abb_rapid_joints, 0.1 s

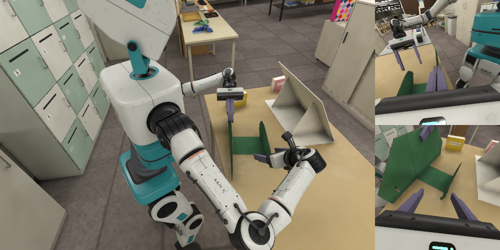R joints 4 65 -8 101 -72 70 -69, 426 -287 91, 20 71 -67, 96 -27 1, 90. L joints 48 6 -38 71 99 -100 104, 393 -84 169, -55 -72 -42, -79 61 -1, 1. Torso joints 376. Base. Camera -99 -632 776, 33 69 -65, 85 -51 -11
T_ROB_R: MoveAbsJ [3.6,65.1,-8.1,100.9,-71.7,69.6,-69.3], vmax, fine, tool0;
T_ROB_R: g_MoveTo 89.7;
T_ROB_L: MoveAbsJ [47.8,5.6,-37.8,71.1,98.7,-99.5,104.4], vmax, fine, tool0;
T_ROB_L: g_MoveTo 1.3;
Set_torso [376.3];
Set_base [0.0,0.0,0.0];

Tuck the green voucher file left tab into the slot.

T_ROB_R: MoveAbsJ [-14.2,68.6,9.3,108.6,-68.5,67.6,-66.7], vmax, fine, tool0;
T_ROB_L: MoveAbsJ [47.8,5.6,-38.0,71.0,98.4,-99.5,104.2], vmax, fine, tool0;
T_ROB_L: g_MoveTo 0.0;
